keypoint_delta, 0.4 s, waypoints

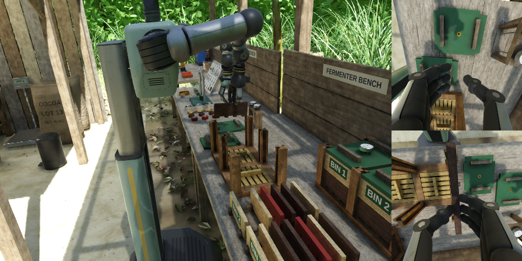R 166 411 1353, -13 99 5, -16 -7 98, 8, tips 0 -13 144, 23 12 146, 0 12 146, -23 12 146. L 159 472 1610, 0 100 1, 99 0 16, 24, tips 0 22 145, 23 -20 147, 0 -20 147, -23 -20 147. Base. Camera 690, -3 38 93, 100 8 0

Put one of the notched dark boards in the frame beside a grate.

R488617499515501510517502495t500528485i500484493m500483492r500483492 L499500500496500500505500502t500500500i500499500m500499500r500499500 B500500500
